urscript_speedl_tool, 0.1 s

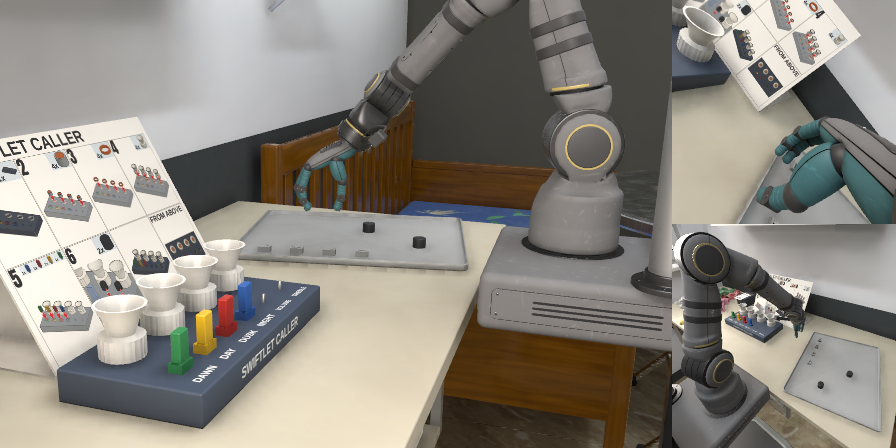R -19 275 1238, 0 100 -1, -99 0 11, 38, tips 12 14 105, 20 65 105, 6 65 105. Base. Camera 395, 0 24 97, 100 -1 0

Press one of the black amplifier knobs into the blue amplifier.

speedl(in_tool([-0.215, -0.220, 0.029, -0.01, 0.01, -0.20]), a=5)
rq_move(135)
set_thumb([0.000, 0.000, 0.000])
set_index([0.000, 0.000, 0.000])
set_middle([0.000, 0.000, 0.000])
set_base([0.000, 0.000, 0.00])
